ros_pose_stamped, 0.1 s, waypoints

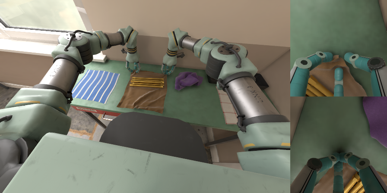R 653 -49 759, 3 1 -100, -100 -2 -3, 0, tips 0 -5 148, 5 4 147, -9 4 148. L 644 188 756, 3 0 -100, 100 1 3, 28, tips 0 21 147, 18 -10 147, -21 -11 147. Base. Head 10 56. Camera 97 13 1245, 55 10 -83, 17 -99 0
right_pose: {position: {x: 0.6532, y: -0.0490, z: 0.7593}, orientation: {x: -0.714, y: 0.700, z: -0.008, w: 0.015}}
right_gripper: {position: 0.0000}
right_thumb: {thumb_x: 0.0000, thumb_y: -0.0045, thumb_z: 0.1476}
right_index: {index_x: 0.0046, index_y: 0.0042, index_z: 0.1474}
right_middle: {middle_x: -0.0086, middle_y: 0.0041, middle_z: 0.1477}
left_pose: {position: {x: 0.6443, y: 0.1882, z: 0.7558}, orientation: {x: 0.703, y: 0.711, z: 0.010, w: 0.012}}
left_gripper: {position: 0.0280}
left_thumb: {thumb_x: 0.0000, thumb_y: 0.0214, thumb_z: 0.1467}
left_index: {index_x: 0.0184, index_y: -0.0103, index_z: 0.1470}
left_middle: {middle_x: -0.0207, middle_y: -0.0113, middle_z: 0.1470}
base: {forward: 0.0000, left: 0.0000, turn_left: 0.000}
head: {pan: 0.173, tilt: 0.976}

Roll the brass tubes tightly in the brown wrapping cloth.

right_pose: {position: {x: 0.6529, y: -0.0495, z: 0.7595}, orientation: {x: -0.714, y: 0.700, z: -0.008, w: 0.015}}
right_gripper: {position: 0.0490}
right_thumb: {thumb_x: 0.0000, thumb_y: 0.0279, thumb_z: 0.1229}
right_index: {index_x: -0.0305, index_y: -0.0177, index_z: 0.1108}
right_middle: {middle_x: 0.0296, middle_y: -0.0177, middle_z: 0.1109}
left_pose: {position: {x: 0.6420, y: 0.1898, z: 0.7558}, orientation: {x: 0.702, y: 0.712, z: 0.014, w: 0.013}}
left_gripper: {position: 0.0150}
left_thumb: {thumb_x: 0.0000, thumb_y: 0.0148, thumb_z: 0.1467}
left_index: {index_x: 0.0120, index_y: -0.0065, index_z: 0.1470}
left_middle: {middle_x: -0.0139, middle_y: -0.0078, middle_z: 0.1471}
base: {forward: 0.0006, left: 0.0000, turn_left: 0.000}
head: {pan: 0.167, tilt: 0.975}
